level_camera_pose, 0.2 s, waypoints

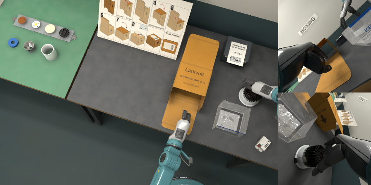R 518 1186 410, 21 93 31, -83 0 56, 96, tips 15 -9 124, 21 103 125, 4 103 125. L 200 1231 291, 21 74 63, -24 67 -70, 26, tips 15 -26 124, 21 -67 125, 4 -67 125. Base. Camera 2102, 0 95 32, 100 0 0
R630796353521593531417500556096t500500500i500500500m500500500 L550808323521574563476567430026t500500500i500500500m500500500 B500500500

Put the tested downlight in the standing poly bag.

R630802353521593531417500556096 Li500499500m500501500
